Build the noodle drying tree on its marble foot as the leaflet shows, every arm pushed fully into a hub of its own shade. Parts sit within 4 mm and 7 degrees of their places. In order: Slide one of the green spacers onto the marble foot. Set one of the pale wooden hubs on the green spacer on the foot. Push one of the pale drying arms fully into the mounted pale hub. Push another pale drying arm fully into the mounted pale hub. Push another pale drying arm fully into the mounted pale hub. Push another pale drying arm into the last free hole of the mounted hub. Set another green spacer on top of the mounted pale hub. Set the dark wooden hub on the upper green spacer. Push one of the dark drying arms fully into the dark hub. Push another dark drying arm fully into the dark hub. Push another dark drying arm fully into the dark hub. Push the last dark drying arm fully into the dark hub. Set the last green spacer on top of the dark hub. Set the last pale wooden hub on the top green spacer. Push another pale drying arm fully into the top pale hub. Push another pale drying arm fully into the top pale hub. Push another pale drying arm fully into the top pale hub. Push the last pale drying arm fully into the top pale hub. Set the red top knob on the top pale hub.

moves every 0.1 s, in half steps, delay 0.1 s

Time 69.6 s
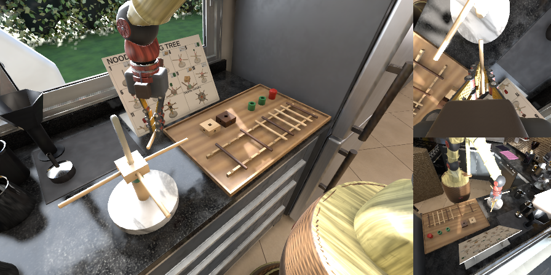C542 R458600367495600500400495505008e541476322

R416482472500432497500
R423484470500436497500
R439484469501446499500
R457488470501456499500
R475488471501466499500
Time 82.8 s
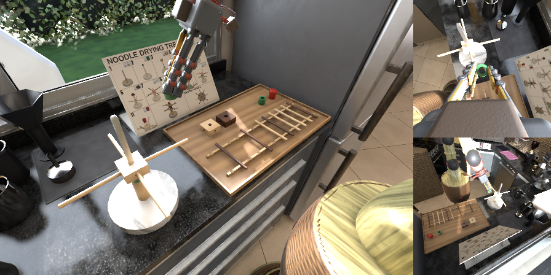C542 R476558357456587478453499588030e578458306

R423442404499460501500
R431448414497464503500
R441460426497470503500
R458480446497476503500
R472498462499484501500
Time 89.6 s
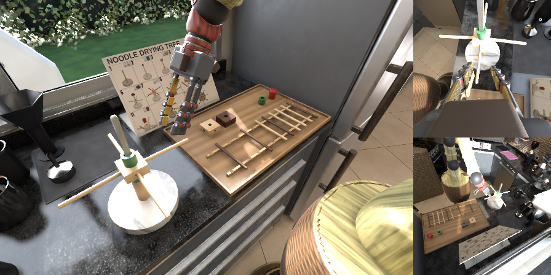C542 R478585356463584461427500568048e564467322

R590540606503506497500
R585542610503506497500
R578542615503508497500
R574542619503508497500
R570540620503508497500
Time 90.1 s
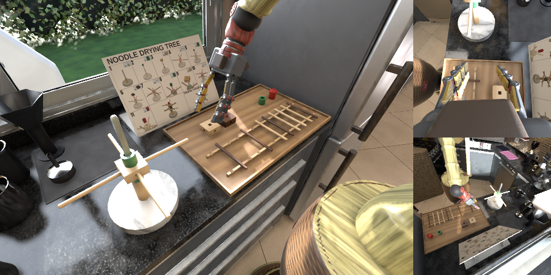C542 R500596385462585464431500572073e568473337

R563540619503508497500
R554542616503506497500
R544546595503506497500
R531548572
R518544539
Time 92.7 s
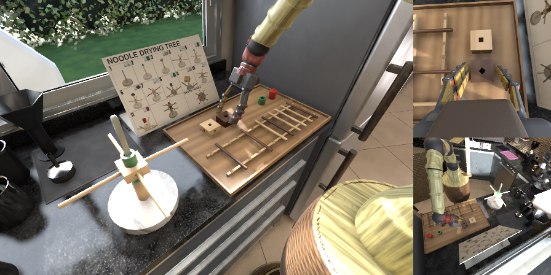C542 R517627421461586468436500577073e569497368

hold
R500496497500502500473
hold
hold
hold
hold
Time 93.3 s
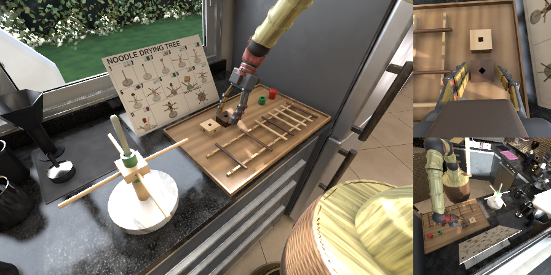C542 R517627421461586468437500578070e569497368

hold
hold
hold
hold
hold
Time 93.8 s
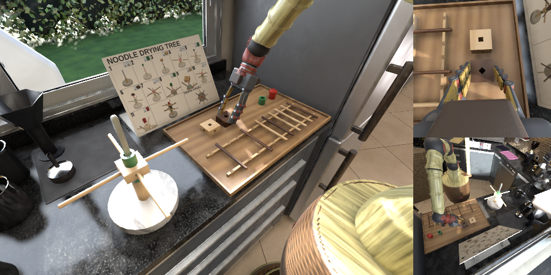C542 R517627421461586468437500578057e569497368

R500476497
R500450497
R496418493501498499500
R488400483500496500500
R468400464500490500500
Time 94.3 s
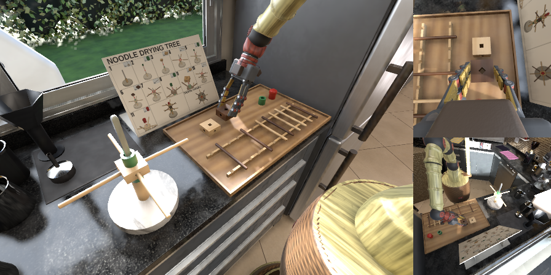C542 R517615421461587468437500577057e570492364

R449412443500484500500
R431422425500478500500
R422426417500476500500
R421430412497476500500
R421430412497476500500
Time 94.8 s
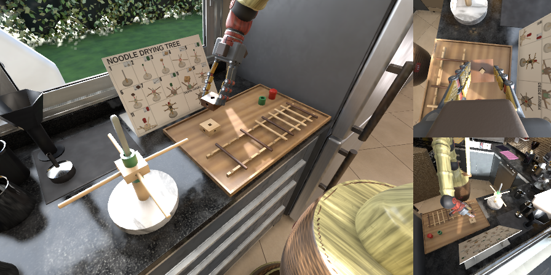C542 R501594404467587463425499566057e565480350

R422428414499476501500
R423428412499476501500
R423426412499478501500
R425426414499478501500
R426428412499476501500
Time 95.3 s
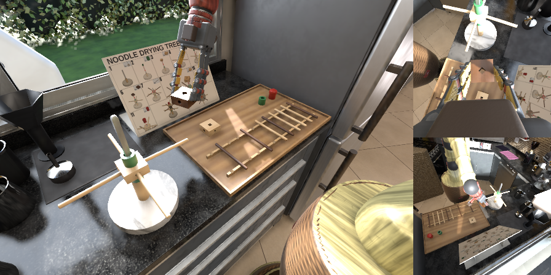C542 R480576380476587457413500549057e558473336

R429428409499476501500
R435428406499476501500
R440428403499476501500
R444428399497476503500
R451430398497476503500
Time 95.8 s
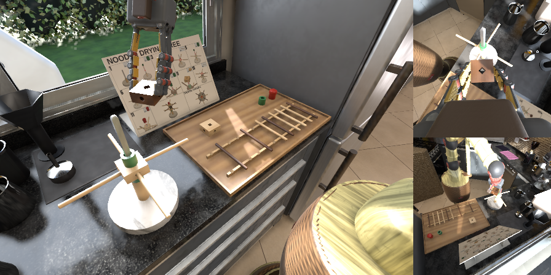C542 R462558356486587453404500528057e552470326

R463438403499478501500
R474450414497482500500
R482472435497488500500
R489494456499490501500
R495514476
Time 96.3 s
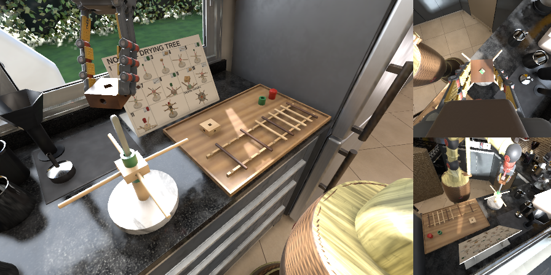C542 R454546334494587451401500512057e549468317

R500520489
R504512496
hold
hold
hold
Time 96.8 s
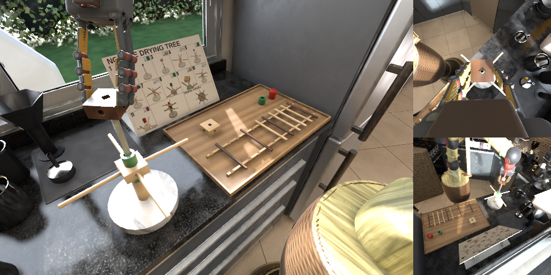C542 R453550331495587451401500510057e548468316

R503498500
hold
hold
R506496503
hold
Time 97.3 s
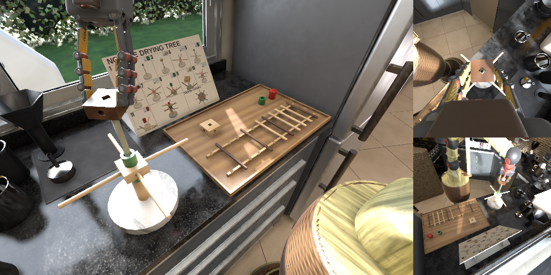C542 R453550331495587451401500510057e548468316

R506496500
hold
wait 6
R504494499
hold
hold
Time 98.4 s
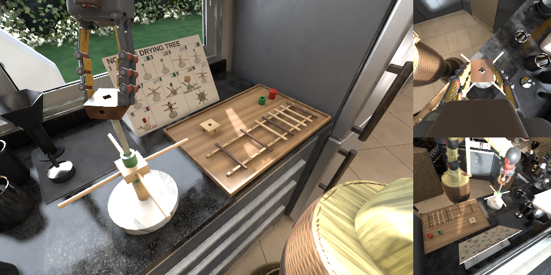C542 R454550332495587451401500510057e548468316

R504496499
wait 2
R504500499
R503506497497498500500
R503508497
R503508500
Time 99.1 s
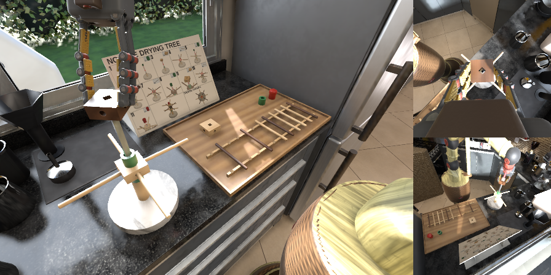C542 R454551331495587450400500510057e548469316

R504508499
R504508499
R504508499
R504508499
R504508499
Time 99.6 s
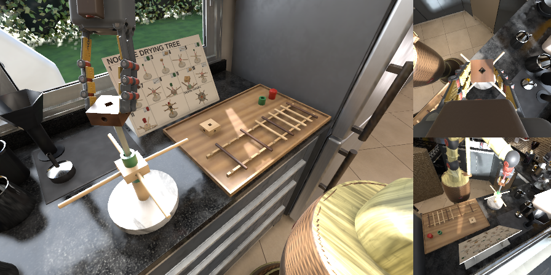C542 R453554331495586450400500509057e547469317

R503506500
hold
hold
hold
R506518500
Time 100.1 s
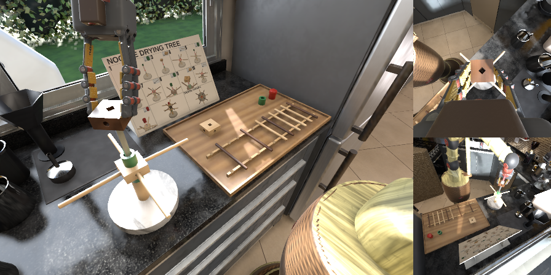C542 R453556331495586450400500509057e547470317

R506542500
R503566500
R503574500500502500500
R504572499
R504560499
